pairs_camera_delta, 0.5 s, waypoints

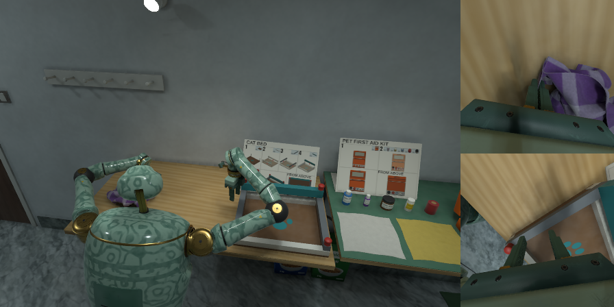R 22 196 1352, 0 86 50, 49 -44 75, 46. L -465 221 1632, 0 87 50, -54 42 -73, 2. Base. Camera 1834, 0 -86 -51

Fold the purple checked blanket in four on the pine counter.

R: position x=+0 y=+0 z=+0 | L: position x=+14 y=-43 z=-28 rotation rx=+1.4 ry=+0.4 rz=-0.9 grip=-2 | base forward=+0 left=+0 turn_left=+0.0
